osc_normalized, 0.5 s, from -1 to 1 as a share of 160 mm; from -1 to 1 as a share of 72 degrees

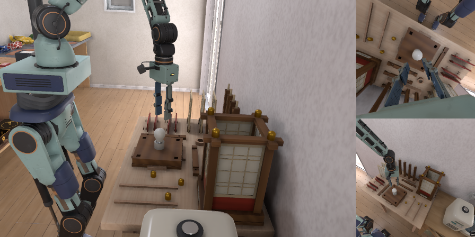R 419 -40 191, 0 0 -100, -65 76 0, 43. Base. Camera 473 -1001 601, 0 91 -41, 100 2 4

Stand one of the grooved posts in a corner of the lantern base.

[0.602, -0.159, 0.505, 0.003, 0.001, 0.258, 0.37, 0.000, 0.000, 0.000]
